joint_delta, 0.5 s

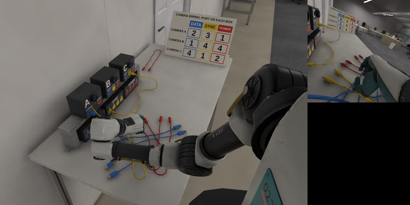R joints 14 20 71 -31 -108 134, 362 -535 57, 2 -42 -91, -76 -60 26, 11, tips 18 29 107, 17 65 108, 6 44 74, -10 40 66, -22 39 60. Torso joints 452. Base. Camera 205 125 722, 9 -78 -62, -99 -12 1

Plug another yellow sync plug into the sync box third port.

R498503501504502500501t500500500i500500500m500500501r500500500l500500500 B512509500
